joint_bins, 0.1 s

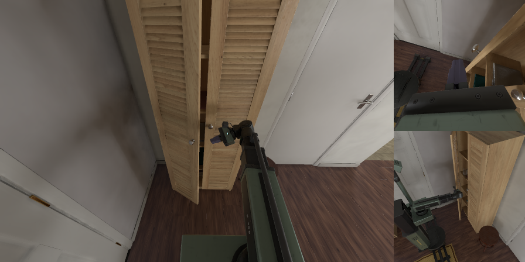R joints 8 76 47 63 -102 60, 553 87 1091, -7 89 -44, 89 26 37, 0. Torso joints 702. Camera 40 171 1593, 77 1 -64, 1 -100 0

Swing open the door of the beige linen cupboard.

129 129 129 136 130 138 0 128
